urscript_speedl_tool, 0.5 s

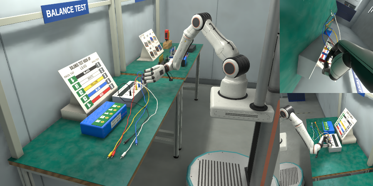R -29 648 1653, -96 23 18, -19 -1 -98, 0, tips 24 54 154, 26 77 155, 9 63 94, -14 58 85, -31 56 77. Base. Camera 756, -2 42 91, 100 5 0

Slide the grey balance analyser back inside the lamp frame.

speedl(in_tool([-0.018, 0.000, -0.051, 0.00, 0.00, 0.00]), a=5)
rq_move(241)
set_thumb([0.000, -0.009, 0.001])
set_index([-0.002, 0.008, 0.001])
set_middle([0.000, -0.002, 0.010])
set_ring([0.000, 0.000, 0.007])
set_little([0.000, -0.001, 0.008])
set_base([0.000, 0.000, 0.000])
